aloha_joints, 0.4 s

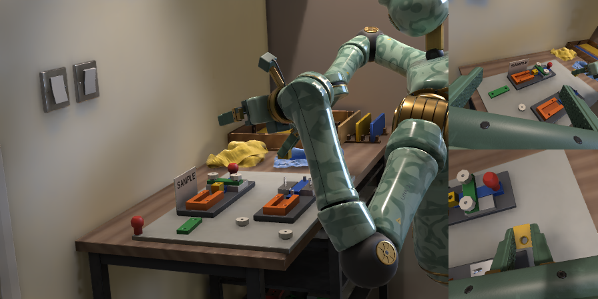R joints 126 39 -112 132 -148 92 73, 511 -145 957, 62 -2 -78, -4 -100 0, 21. L joints 21 53 41 141 -112 89 -22, 423 294 1134, 76 -60 -27, -62 -78 0, 110. Torso joints 230. Base. Camera -116 1630 1394, 40 -89 -22, -92 -40 -7
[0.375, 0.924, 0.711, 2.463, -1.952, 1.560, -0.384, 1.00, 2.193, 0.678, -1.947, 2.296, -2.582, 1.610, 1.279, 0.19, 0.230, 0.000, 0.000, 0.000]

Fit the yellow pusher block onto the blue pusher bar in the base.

[0.374, 0.924, 0.711, 2.463, -1.953, 1.559, -0.385, 1.00, 2.169, 0.741, -1.900, 2.327, -2.433, 1.279, 0.977, 0.10, 0.230, 0.000, 0.000, 0.000]
